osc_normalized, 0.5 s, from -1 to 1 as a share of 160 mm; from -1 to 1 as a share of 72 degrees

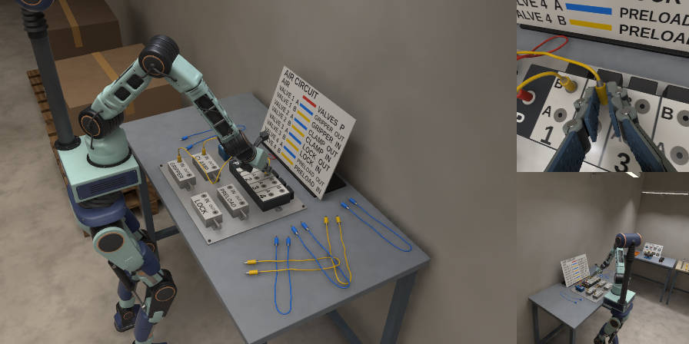R 521 -209 80, 56 32 -76, 50 -87 0, 13. Base. Camera -188 -1448 1161, 38 70 -61, 88 -48 1

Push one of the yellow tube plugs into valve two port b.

[-0.003, -0.007, -0.053, 0.000, 0.000, 0.000, 1.00, 0.000, 0.000, 0.000]
